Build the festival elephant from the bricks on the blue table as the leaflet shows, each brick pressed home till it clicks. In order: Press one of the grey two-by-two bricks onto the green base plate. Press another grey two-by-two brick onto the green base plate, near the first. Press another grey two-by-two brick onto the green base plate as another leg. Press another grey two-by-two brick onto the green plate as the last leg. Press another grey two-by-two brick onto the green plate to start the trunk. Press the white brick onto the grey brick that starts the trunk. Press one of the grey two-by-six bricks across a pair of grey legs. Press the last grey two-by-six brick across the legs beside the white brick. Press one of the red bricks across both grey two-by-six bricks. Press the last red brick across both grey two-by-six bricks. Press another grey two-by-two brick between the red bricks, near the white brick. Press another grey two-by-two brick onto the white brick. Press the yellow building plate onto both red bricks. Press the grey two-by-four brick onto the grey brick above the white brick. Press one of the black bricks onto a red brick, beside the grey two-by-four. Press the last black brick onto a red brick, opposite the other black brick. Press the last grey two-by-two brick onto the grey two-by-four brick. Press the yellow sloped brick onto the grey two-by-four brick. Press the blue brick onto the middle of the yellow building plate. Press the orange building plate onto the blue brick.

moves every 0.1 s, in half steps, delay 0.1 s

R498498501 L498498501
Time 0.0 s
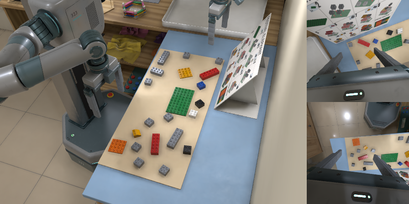C549 R442712437500600500555500584128e362659414 L555727543500600500445500416128e532671624

B500498506
B500494520
B499490536
B499488543
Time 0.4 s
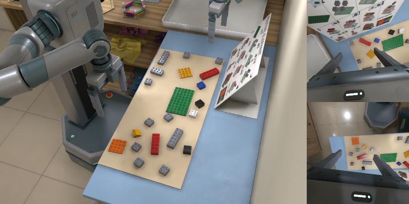C549 R449712439500600500550500586128e369659412 L555727551500600500450500413128e528671630

B499489537
B500494521
hold
hold
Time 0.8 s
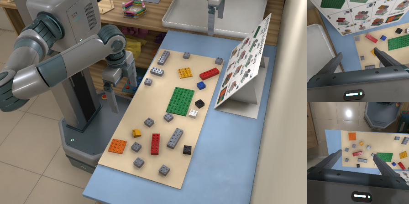C549 R456712442500600500544500590128e379659409 L555726561500600500456500410128e522671638

hold
hold
hold
hold
R499534489500506500500 L507532497500502500500
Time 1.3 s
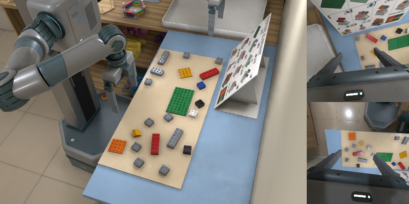C549 R456712442500600500544500590128e379659409 L555727561500600500456500410128e522671638

R503572479500510500460 L517568490500504500460
R503610470500514500460 L524604486500506500460
R507624468500514500460e496554486 L525618484500508500460
R504630471499514498460e495550489 L521624488499506498460
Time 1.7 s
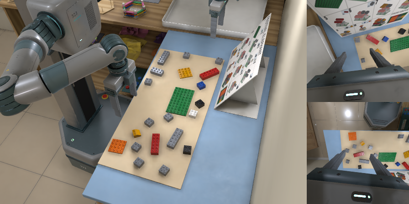C549 R457721439500600500548500588088e378664408 L557736559500600500454500411088e523676637

R502632477499512498472 L517624490499506498475
R501634479499512498500 L513624494e506560484
R502634481499510498500 L511620495
R501634484 L505602497499502498500
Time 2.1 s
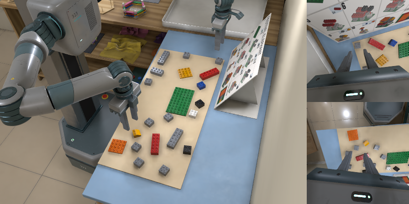C549 R458744434500600500555500584046e377673406 L561757557500600500451500413046e524687634

R501628488499506498500 L504578498
R499610494e517544499 L500546500
R499584498e518530500
R498548501
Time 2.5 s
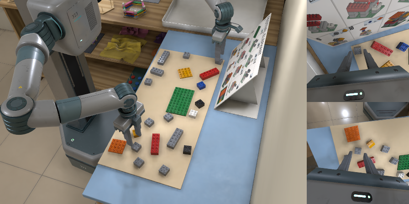C549 R458769431500600500558500581046e380683405 L562773556500600500450500413046e524694632

R496522502
hold
R498498501500500500500
hold
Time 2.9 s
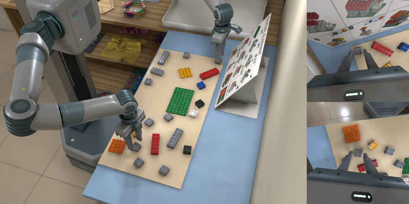C549 R458773431500600500558500581046e380684405 L562774556500600500450500413046e524694632

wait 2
R499498503
L497496504
R500496504
L497496504
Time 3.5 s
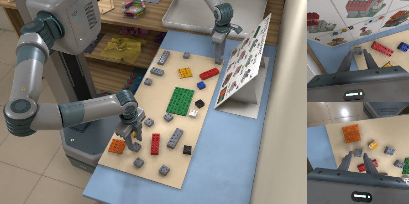C549 R458773431500600500558500581046e380684405 L562773556500600500450500413046e524694632

hold
hold
R499518503
R499536503500498500500
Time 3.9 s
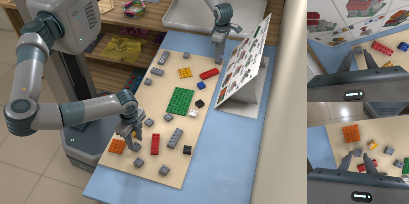C549 R458773432500600500558500581046e380684405 L562773557500600500450500413046e524694633

R498540501
R498526501
R498512501
hold
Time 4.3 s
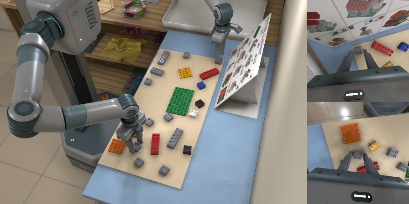C549 R458779432500600500558500582046e381687405 L562773557500600500450500413046e524694633

hold
R499498503499500498460
R499498503500500500460
R498498501500500500470
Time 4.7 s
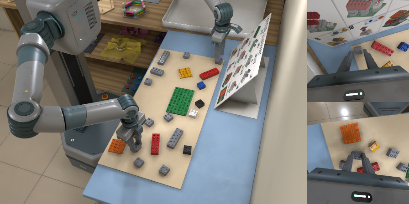C549 R458780432500600500558500582031e381687405 L562773557500600500450500413046e524694633

hold
R500494500
R499486503
R503472507
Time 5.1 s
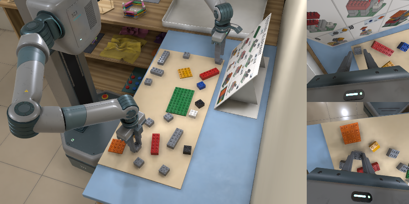C549 R458779432500600500558500582031e381687405 L562773557500600500450500413046e524694633

R525456526500496500500
R554444549500492500500
R579448573500488500500e599474522
R594460586498486501500e622476533
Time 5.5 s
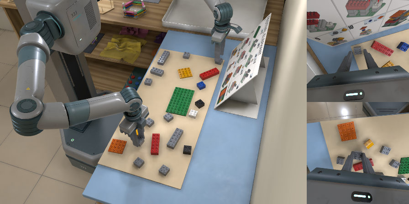C549 R464772436500600500555500583031e384685406 L562773557500600500450500413046e524694633

R599474592500486500500e631484542
R602486593500486500500e626494546
R603490595501484497500e622500553
R603496595501484497500e621504560
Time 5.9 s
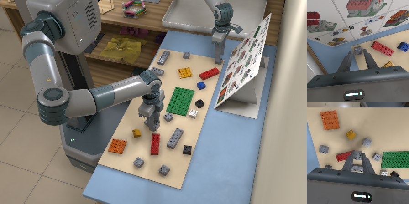C549 R483768454499600500547500588031e410681414 L562773557500600500450500413046e524694633

R600502594499484498500e618508566
R602506593499486498500e617510575
R599514592499486498500
R595522588501486497500
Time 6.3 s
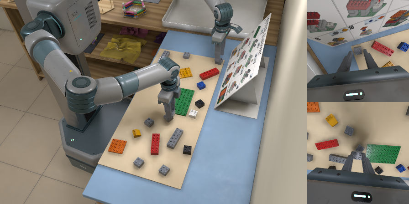C549 R499769468499600500540500592031e425682423 L562773557500600500450500413046e524694633

R575532570501488497500
R553538550
R527536525499496498500
R511526510
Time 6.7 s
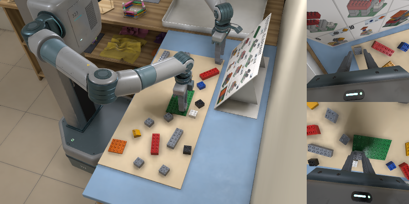C549 R512775480500600500534500594031e441687436 L562773557500600500450500413046e524694633

R501514502
hold
hold
R495500498
R494500496
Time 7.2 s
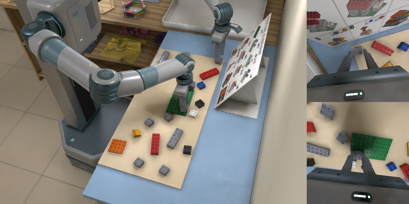C549 R512777480500600500534500594031e442688436 L562773557500600500450500413046e524694633

hold
hold
hold
hold
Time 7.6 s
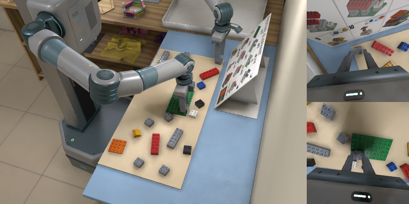C549 R512777480500600500534500594031e442688436 L562773557500600500450500413046e524694633

hold
R498510501
R498520501
R498520501
hold
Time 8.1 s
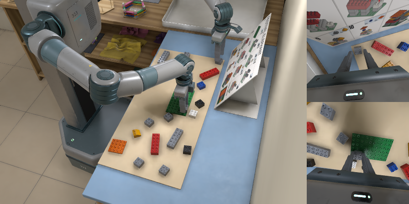C549 R512778480500600500534500594031e442689436 L562773557500600500450500413046e524694633

R496506502
R496500502
hold
hold
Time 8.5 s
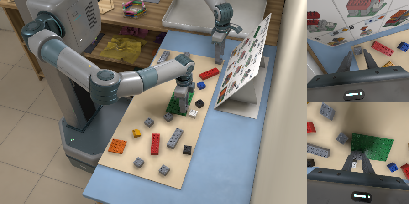C549 R512778480500600500534500594031e442689436 L562773557500600500450500413046e524694633

hold
R498498501500500500510
R498498501500500500508
R498498501
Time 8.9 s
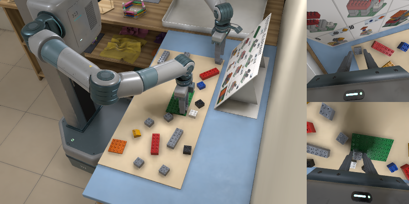C549 R512778480500600500534500594038e442689436 L562773557500600500450500413046e524694633

hold
R498486501
R498464501
R481448493500504500500
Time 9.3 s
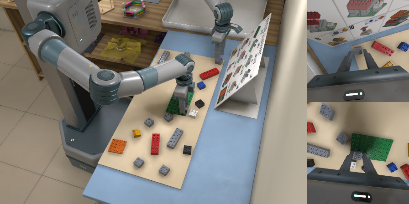C549 R512776480500600500534500594039e442688436 L562773557500600500450500413046e524694633

R449444480500514500500
R416458467500522500500
R395472457500528500500e420472434
R387488454500530500508
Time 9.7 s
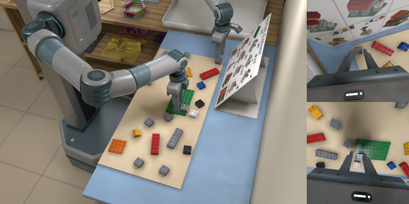C549 R501769475501600499543500590039e432682428 L562773557500600500450500413046e524694633

R385496453501532502500
R387506454501532502500
R391512457501530502500
R405518463501526502500
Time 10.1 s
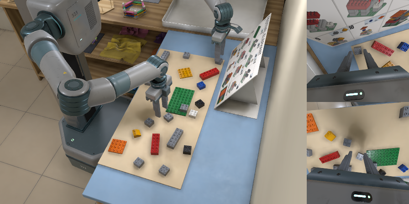C549 R482769467501600499559500581047e416681417 L562773557500600500450500413046e524694633

R425524472501520502500
R452522483501512502500
R474514492
hold
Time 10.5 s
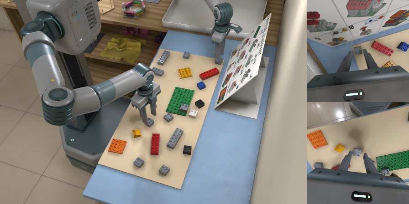C549 R473773464500600500566500575047e408683413 L562773557500600500450500413046e524694633

hold
R498498501
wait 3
R497498499
hold
R497500499500502500500
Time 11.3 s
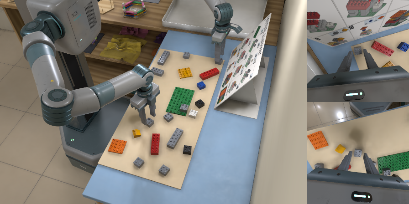C549 R472773463500600500566500575047e407684413 L562773557500600500450500413046e524694633

hold
hold
hold
R499516503
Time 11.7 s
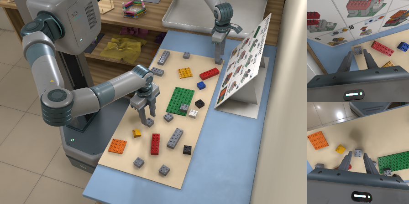C549 R472773463500600500567500574047e407684413 L562773557500600500450500413046e524694633

R499534503
R498538501
R498528501
hold
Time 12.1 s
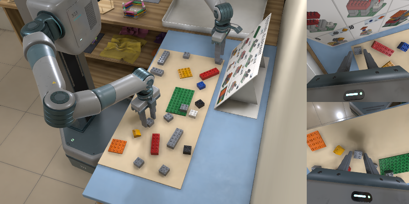C549 R472779463500600500567500574047e408687413 L562773557500600500450500413046e524694633

R498504501
R498500501
R498500501499500498460
R498498501500500500460
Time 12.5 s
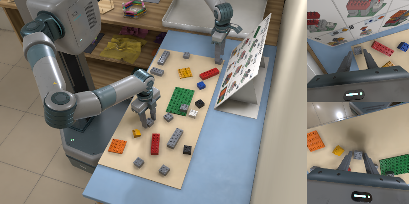C549 R472779463500600500567500574046e408687413 L562773557500600500450500413046e524694633

R498498501500500500468
hold
R498496501
R498486501
R502474504500498500500e503482501
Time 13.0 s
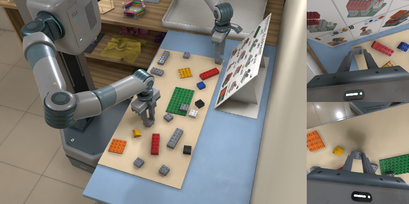C549 R472779463500600500567500574031e408687413 L562773557500600500450500413046e524694633

R524456522500488500500e528472513
R547446544500478500500
R574452567500468500500
R588470578500462500500
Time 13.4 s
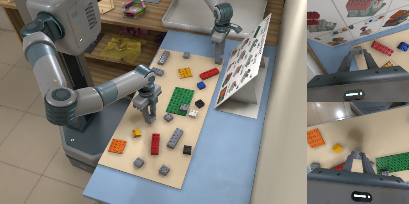C549 R475773466500600500563500578031e411683415 L562773557500600500450500413046e524694633

R592492582500460500500
R589510580499460498500
R569524562499468498500e578520556
R547534544501478497500e556520544
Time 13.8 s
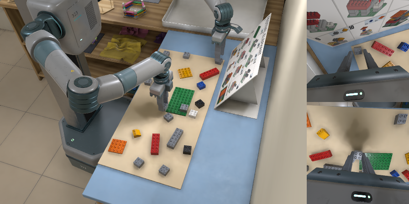C549 R492771481499600500541501591031e432684428 L562773557500600500450500413046e524694633

R522534523501488497500e528522522
R509528509e511518510
R501514502e504514503
hold
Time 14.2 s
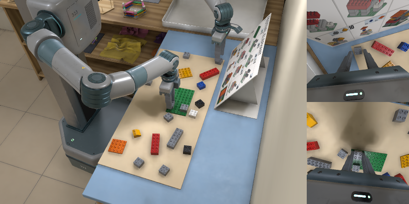C549 R497776485500600500534500594031e435686430 L562773557500600500450500413046e524694633

hold
hold
R500500500
R502500499
hold
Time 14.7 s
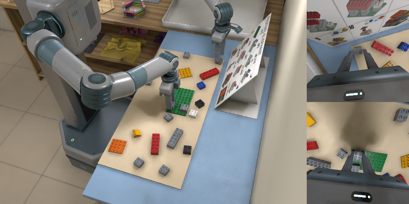C549 R497777485500600500534500594031e436686431 L562773557500600500450500413046e524694633

R502502499
R498510501
R496520502
R496522502
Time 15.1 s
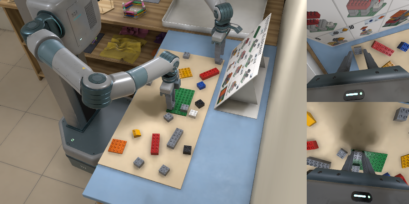C549 R497777485500600500534500594031e436687431 L562773557500600500450500413046e524694633

R496516502
R496508500
R496502500
R496500500
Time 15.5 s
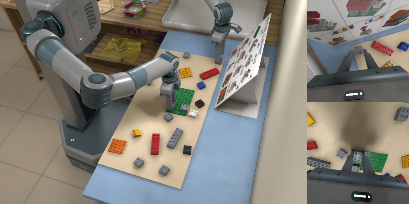C549 R497778485500600500534500594031e436687431 L562773557500600500450500413046e524694633

hold
hold
L498516501
L499534498500502500500
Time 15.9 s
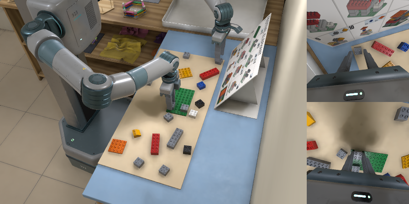C549 R497778485500600500534500594031e436687431 L562773557500600500451500413046e524694633

L499538498
L499526498
L498512501
hold
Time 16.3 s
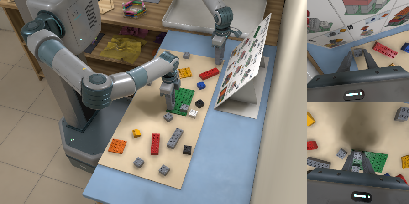C549 R497778485500600500534500594031e436687431 L562779557500600500450500414046e524697632

hold
R496500502500500500510 L497498499500500500460
R496500502500500500508 L497498499500500500460
R498498501 L497498499500500500460
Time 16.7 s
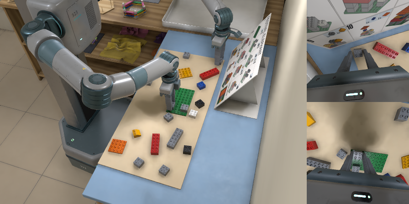C549 R497778485500600500534500594041e436687431 L562779557500600500450500414044e524697632

L498498501500500500490
R500494500 L496492500500502500490
R500476500 L487468486500510500490
R495456494 L476442467500520500500
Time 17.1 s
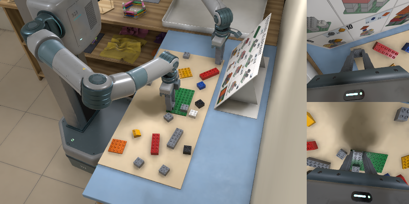C549 R497777485500600500534500594039e436687431 L562778556500600500448500414030e524697632

R479444466500504500500 L463432449500532500500
R463446431500510500500 L450440437500540500500
R451460401500514500500 L446454428500546500500e505478445
R442474388500516500508 L445466426500546500500e504478443
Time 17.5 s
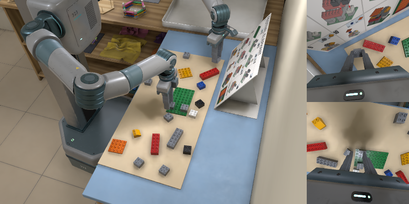C549 R493769476500600500538500593039e427682424 L555768547500600500431500427030e525692626

R440484382500516500500e406490443 L445474426500546500500e503484437
R438492383501516502500e407496449 L446480428500546500500
R441492384501516502500 L446482428500548500500
R441496384500516500500 L446486428500548500500
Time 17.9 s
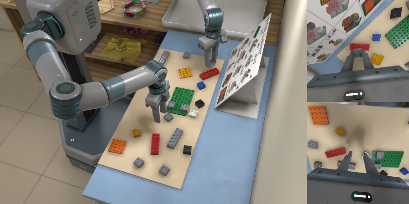C549 R484767458500600500545500589047e415680417 L547765535500600500416500446030e525690619

R440498382498516501500 L446490428500546500500
R440502382498516501500 L446492428498546501500
R441506384498516501500 L446496428498546501500e493500428
R442510386500516500500e421508478 L447500430498546501500e492500431
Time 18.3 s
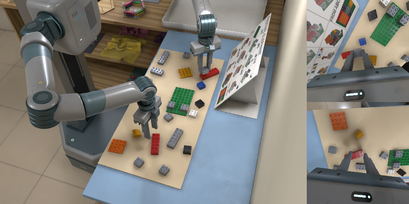C549 R474767438500600500554500584047e398681409 L538763523500600500404500471030e525690608

R442514388500516500500e425508482 L447502430500546500500
R447516392498516501500e439508487 L447506430499546498500
R455524415498512501500e454516491 L445512431499548498500
R466526438498508501500e473516495 L447518430497548499500
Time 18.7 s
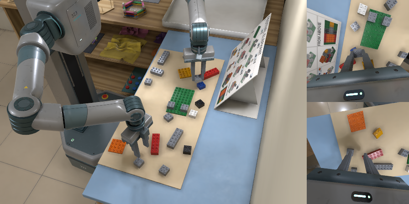C549 R465770419500600501561499579047e383683406 L529764510500600500400500499030e523690597

R482520467e490510498 L448528432498546501500
L450538433500544500500
L459548446500536500500
R498498501 L471550463499524498500
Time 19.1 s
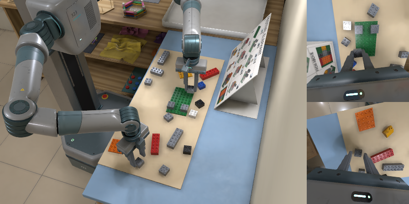C549 R462773413500600500563500578047e379684405 L520770498500600500403500526030e519692585

L483544484497512499500
L493530494
L498514501
L499506503
